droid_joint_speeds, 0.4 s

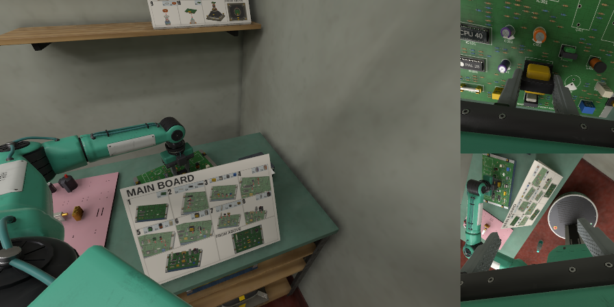R joints 146 5 -94 61 -38 103 -111, 459 76 1499, 8 18 -98, -4 -98 -19, 110. L joints 57 69 -68 97 77 -82 89, 549 475 854, 0 0 -100, 89 -45 0, 41. Torso joints 642. Base. Camera 131 41 1442, 68 35 -65, 45 -89 0

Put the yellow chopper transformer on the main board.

[0.00, 0.00, 0.00, 0.00, 0.00, 0.00, 0.00, 0.00, -0.03, -0.01, -0.01, -0.01, -0.02, 0.04, 0.00, 0.72, 0.000, 0.000, 0.000, 0.000]
